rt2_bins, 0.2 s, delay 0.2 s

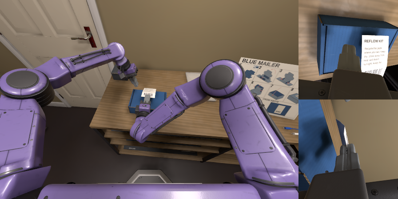R 513 9 143, 98 -12 -14, 14 -2 99, 0. L 614 79 148, -4 -37 -93, -11 -92 38, 0. Base. Head 0 52. Camera 125 0 620, 62 0 -79, 0 -100 0

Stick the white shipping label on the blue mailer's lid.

0 126 128 113 127 119 129 255 127 119 126 128 128 128 255 128 128 128 128 128
